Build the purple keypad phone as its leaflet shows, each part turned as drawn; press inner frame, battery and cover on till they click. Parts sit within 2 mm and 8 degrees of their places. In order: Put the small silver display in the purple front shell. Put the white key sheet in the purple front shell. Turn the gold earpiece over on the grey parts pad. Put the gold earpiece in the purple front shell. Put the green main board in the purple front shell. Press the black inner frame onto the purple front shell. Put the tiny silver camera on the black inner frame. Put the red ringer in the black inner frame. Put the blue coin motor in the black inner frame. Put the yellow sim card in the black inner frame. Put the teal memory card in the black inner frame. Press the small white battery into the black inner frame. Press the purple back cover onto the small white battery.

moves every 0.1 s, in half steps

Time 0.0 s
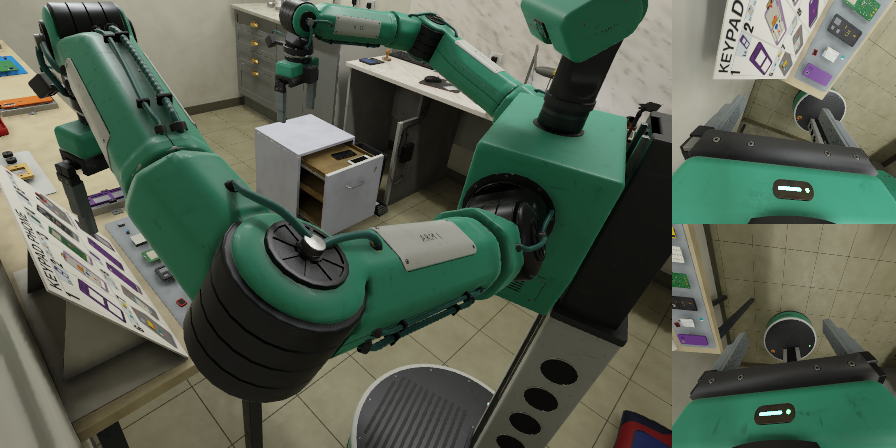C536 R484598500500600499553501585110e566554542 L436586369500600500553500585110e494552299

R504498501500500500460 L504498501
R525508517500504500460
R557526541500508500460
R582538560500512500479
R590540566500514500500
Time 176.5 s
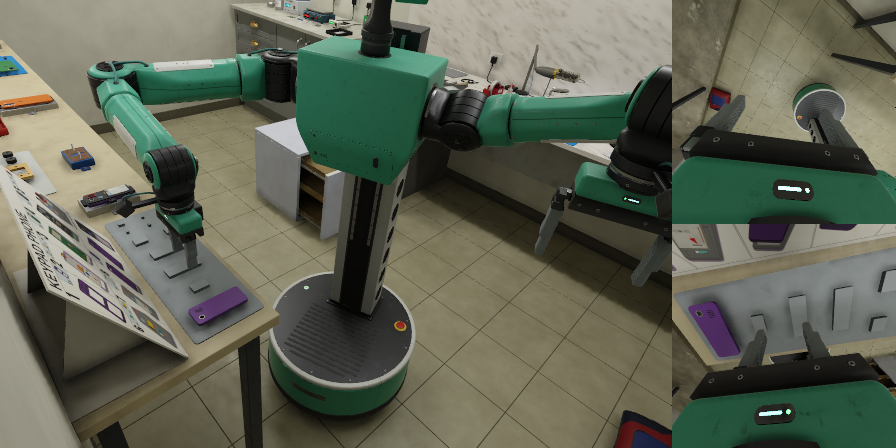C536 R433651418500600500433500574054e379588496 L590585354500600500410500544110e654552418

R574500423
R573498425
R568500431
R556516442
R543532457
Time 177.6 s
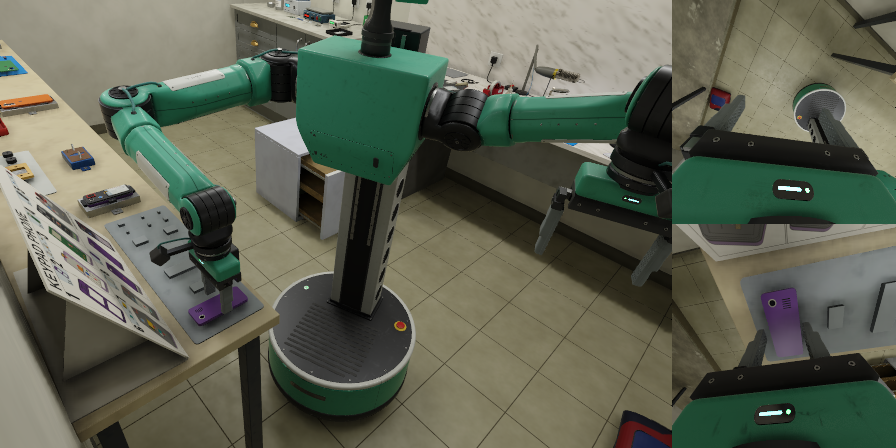C536 R453658397501600500433501574054e396592469 L590586354500600500410500544110e654552418

hold
hold
R496498505
hold
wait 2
R500504503
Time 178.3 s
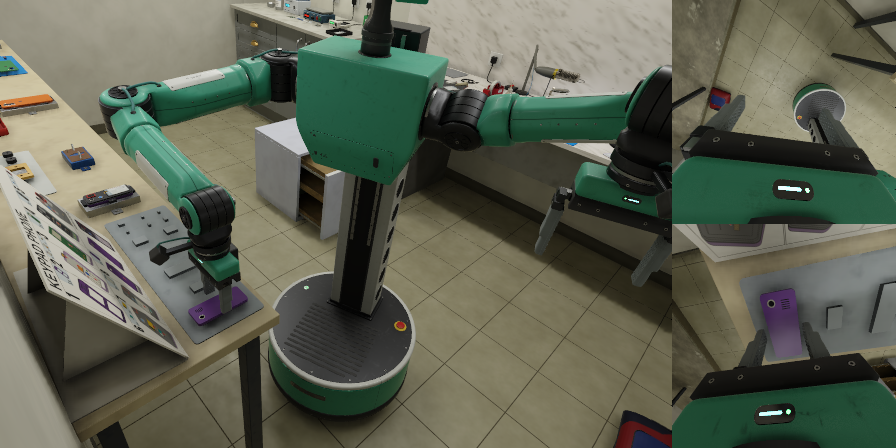C536 R453658397501600500433501574054e396592470 L590586354500600500410500544110e654552418

R502510504
R502512504
R500508503
R499506502
R498504503
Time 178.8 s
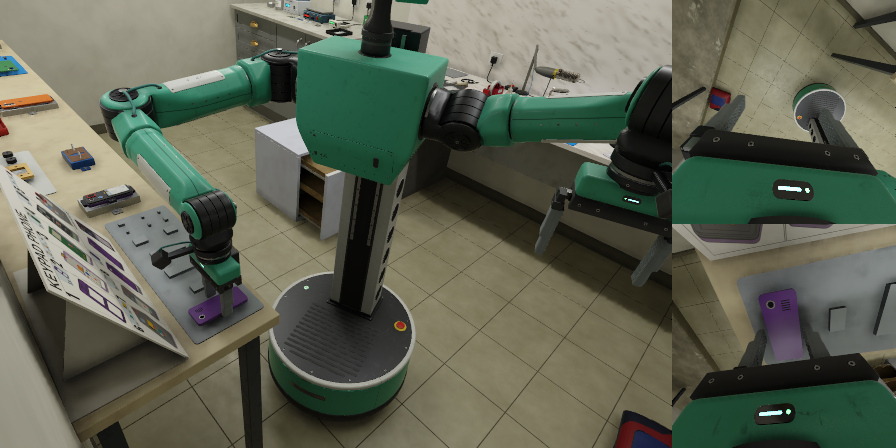C536 R453660397501600500433501574054e396593469 L590586354500600500410500544110e654552418

R499504504
hold
hold
R499498502500500500495
hold
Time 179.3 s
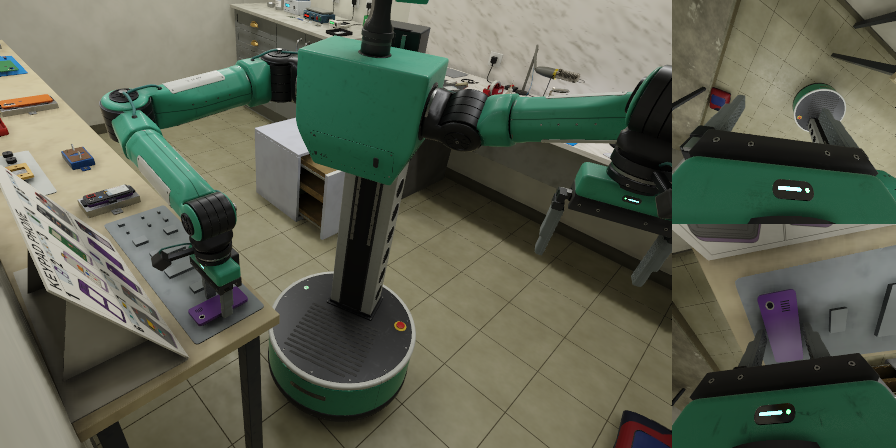C536 R453661397501600500433501574049e396594470 L590586354500600500410500544110e654552418

hold
hold
R500498503500500500488
hold
hold
hold
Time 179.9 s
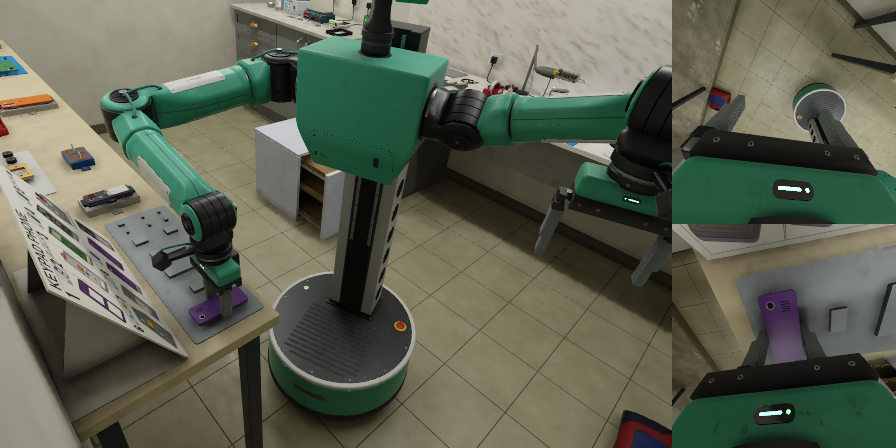C536 R453661397500600500433500574047e396594469 L590586354500600500410500544110e654552418

R499484502
R496470505
R485454516
R469446531
R448460551
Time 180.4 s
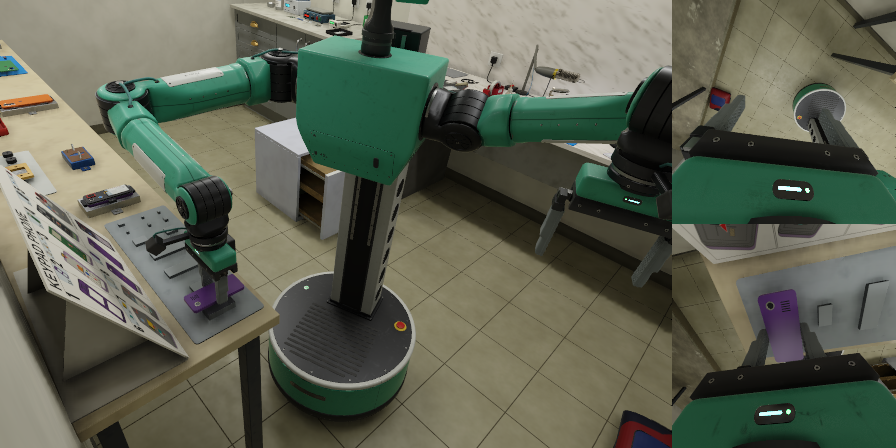C536 R450653400500600500433501574047e393589473 L590586354500600500410500544110e654552418

R435484566500500497500
R423498575
R421500578
R421498578
R422498576e459494597
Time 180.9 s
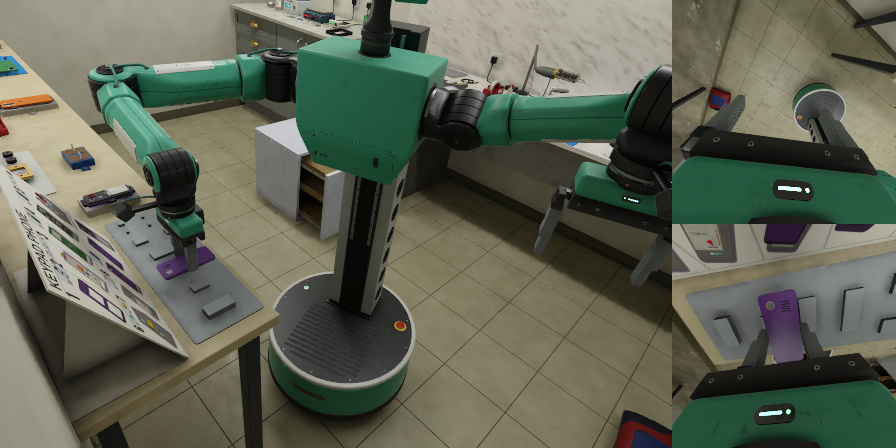C536 R431651419502600499433502574047e379589496 L590585354500600500410500544110e654552418

R421498578501500498500e465494599
R422500579e470496603
R419500579e474498606
R421498578500500500500e482494602
R419500579501500498500
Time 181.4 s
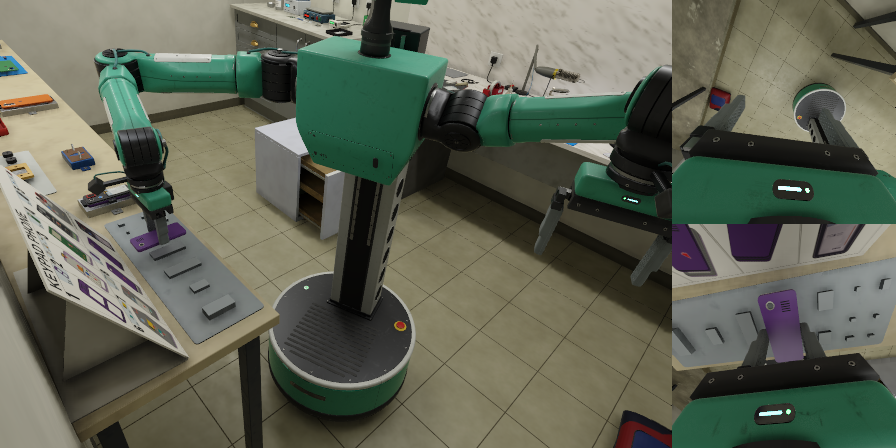C536 R410651439502600499433503574047e371587524 L590586354500600500410500544110e654552418

R423498577
R422500576
R421500578500500500500
R419500579
R422498579498502499500
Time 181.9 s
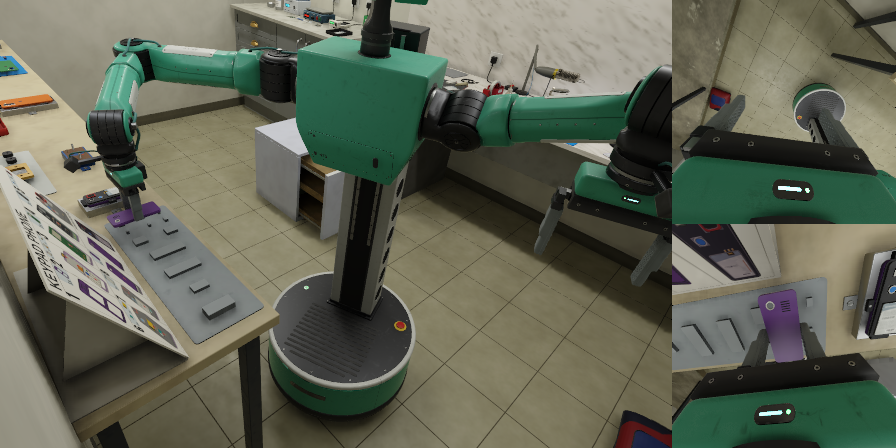C536 R389651460503600499433503574047e372587551 L590585354500600500410500544110e654552418

R423498577
R421498578501500498500
R423500575501500498500
R428500571
R440508560
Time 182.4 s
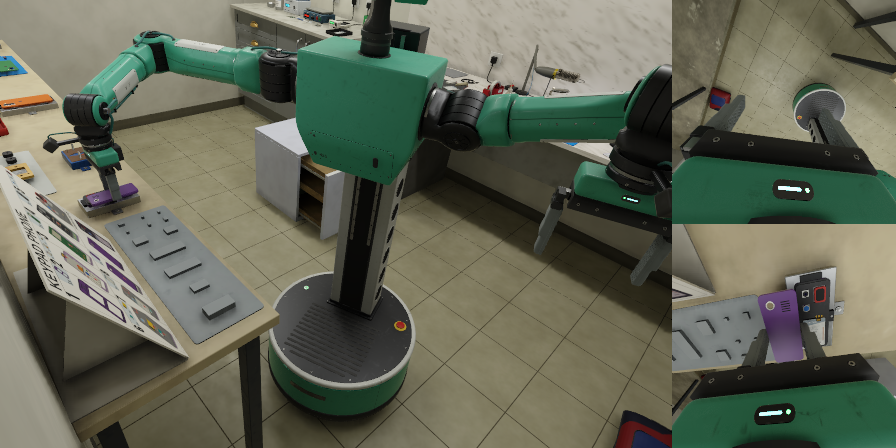C536 R369651479505600498433505575047e378586571 L590585354500600500410500544110e654552418

R455518546500500500500
R473520529
R486514515
hold
R500502503
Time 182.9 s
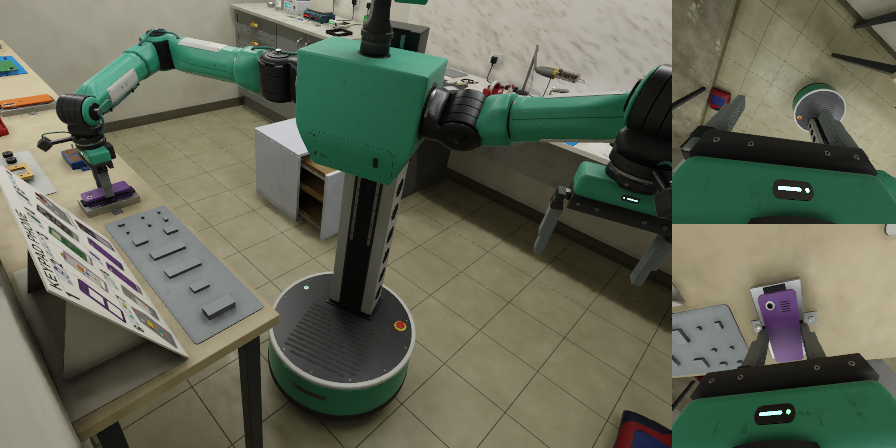C536 R362655486505600498433505574047e379586576 L590585354500600500410500544110e654552418

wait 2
R502498501
R503496502
R502498501500498500500
R502500501
R502502501
